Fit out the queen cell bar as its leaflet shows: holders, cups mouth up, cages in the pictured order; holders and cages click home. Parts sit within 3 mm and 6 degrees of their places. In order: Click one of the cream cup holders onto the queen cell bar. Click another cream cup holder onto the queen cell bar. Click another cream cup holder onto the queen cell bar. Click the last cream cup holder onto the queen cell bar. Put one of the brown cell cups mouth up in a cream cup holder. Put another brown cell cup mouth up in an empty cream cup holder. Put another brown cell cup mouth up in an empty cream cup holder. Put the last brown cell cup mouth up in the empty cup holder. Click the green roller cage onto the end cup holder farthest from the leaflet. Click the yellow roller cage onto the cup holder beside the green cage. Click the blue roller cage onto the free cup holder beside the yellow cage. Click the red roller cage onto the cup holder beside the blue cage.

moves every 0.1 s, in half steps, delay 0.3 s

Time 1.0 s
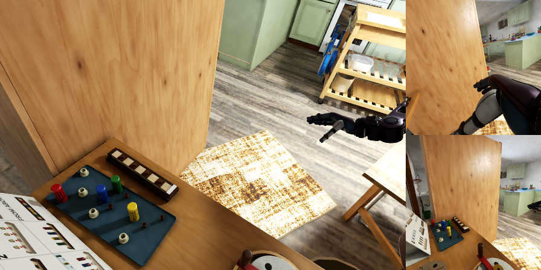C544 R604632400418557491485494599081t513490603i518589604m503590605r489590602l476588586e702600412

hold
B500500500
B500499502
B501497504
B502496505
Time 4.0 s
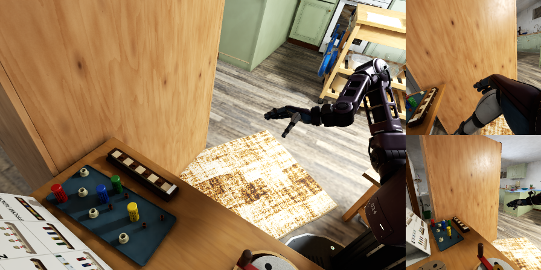C544 R571632402424557469458494591081t513490603i518589604m503590605r489590602l476588586e660600442

B503496506
B503496505
B502497505
hold
B500499502
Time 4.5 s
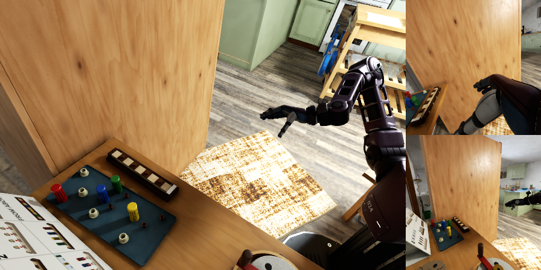C544 R568632401425557467456494589081t513490603i518589604m503590605r489590602l476588586e655600444

hold
hold
hold
hold
hold
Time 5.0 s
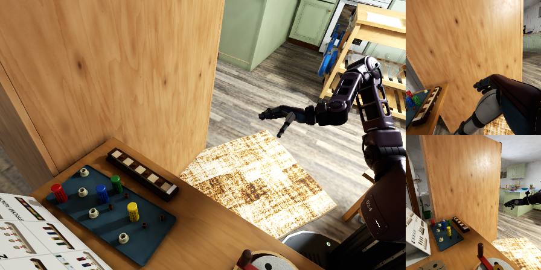C544 R567632401425557466455494589081t513490603i518589604m503590605r489590602l476588586e653600445

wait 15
B506500505
B518500516
B533500529
B547501541
B556502549
B561503553
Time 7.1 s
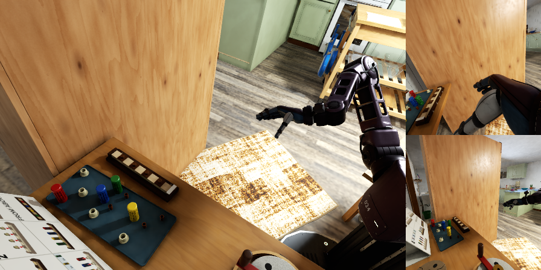C544 R562631398426557464452494588081t513490603i518589604m503590605r489590602l476588586e649600445

B560502553
B556502549
B548501542
B536501531
B520500518
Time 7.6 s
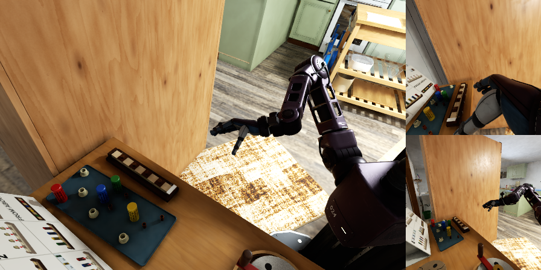C544 R522632376434557451437494578081t513490603i518589604m503590605r489590602l476588586e603600438

B507499509
B501492511
B500483522
B502473535
B504464547
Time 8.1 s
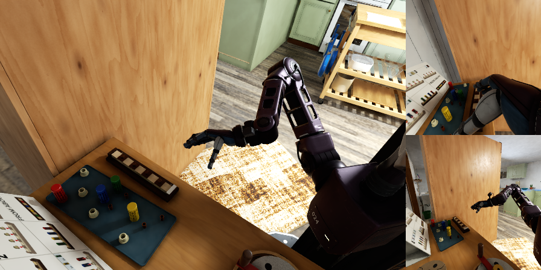C544 R507632364438557446431494572081t513490603i518589604m503590605r489590602l476588586e578600431

B506456558
B507449568
B507445573
B508442577
B508440580
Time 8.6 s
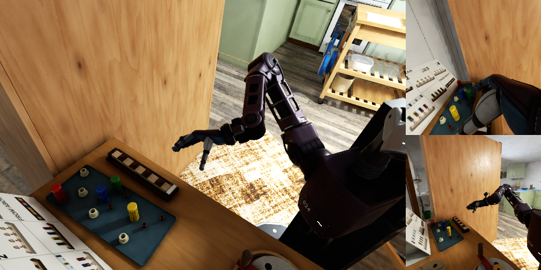C544 R499632360448557437421494560081t513490603i518589604m503590605r489590602l476588586e560600437

B509440580
B508441579
B507445573
B506450567
B506457557
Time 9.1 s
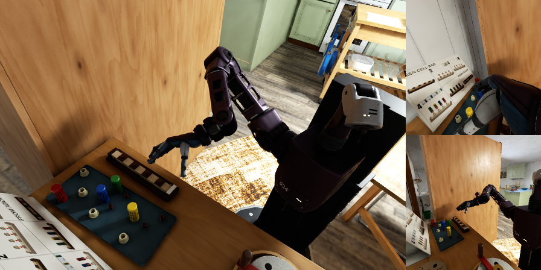C544 R484632350467557425407494536081t513490603i518589604m503590605r489590602l476588586e522600440

B504465547
B503474535
B502483522
hold
hold
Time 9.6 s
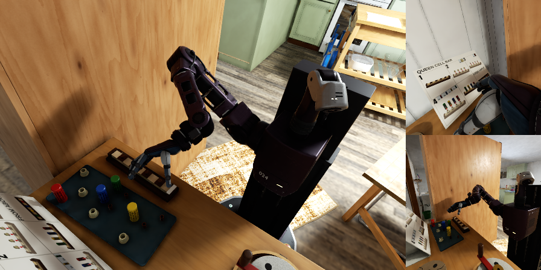C544 R475632340484557419401494515081t513490603i518589604m503590605r489590602l476588586e492599435

hold
hold
hold
B500500501
B497499510
